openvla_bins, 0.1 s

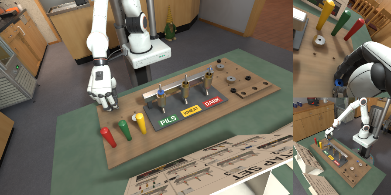R -158 33 696, 15 70 70, -5 72 -70, 17, tips 21 44 177, 34 81 178, 9 83 178, -14 57 88, -30 56 79. Base. Camera 518, -14 -70 -70

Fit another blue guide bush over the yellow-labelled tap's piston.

128 128 128 128 128 128 4 128 128 128 128 128 128 128 128 128 128 129 127 128 129 127 128 128 128
